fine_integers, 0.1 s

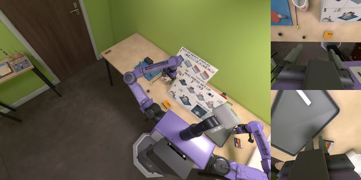R 499 -374 60, 0 0 -100, 73 -68 0, 21. L 369 330 310, 0 0 -100, -26 -97 0, 94. Base. Camera -278 152 1145, 40 31 -86, 67 -74 5
49861,-37420,6012,28754,12594,-100,2097,36886,32954,30952,-31126,4124,-48,9400,0,0,0

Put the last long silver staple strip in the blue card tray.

52460,-34030,5999,27591,15077,7,2097,36904,32990,30967,-31132,4122,-43,9400,1,2,3
